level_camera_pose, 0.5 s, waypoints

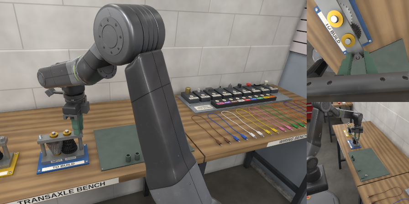R -254 451 639, 0 100 0, 3 0 100, 26. Base. Camera 564, 3 45 89, 100 -6 0
R437613410500600500503500600026 B500500500

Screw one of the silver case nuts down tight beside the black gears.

R437613410500600500409500543026
